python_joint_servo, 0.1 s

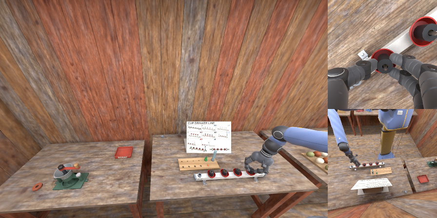R joints 70 95 -96 102 -62 -1 56, 457 -773 98, 4 5 -100, 77 63 6, 19, tips 0 -19 176, 15 23 178, -15 22 178. Torso joints 895. Base. Camera 141 -33 886, 85 -20 -49, -23 -97 -1
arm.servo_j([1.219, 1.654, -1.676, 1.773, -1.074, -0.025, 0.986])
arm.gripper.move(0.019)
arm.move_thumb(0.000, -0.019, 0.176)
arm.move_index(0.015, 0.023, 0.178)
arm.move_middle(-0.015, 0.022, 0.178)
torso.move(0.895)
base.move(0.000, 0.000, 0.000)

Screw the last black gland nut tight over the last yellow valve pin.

arm.servo_j([1.206, 1.663, -1.669, 1.796, -1.056, -0.052, 1.398])
arm.gripper.move(0.005)
arm.move_thumb(0.000, -0.007, 0.171)
arm.move_index(0.015, 0.011, 0.174)
arm.move_middle(-0.015, 0.013, 0.175)
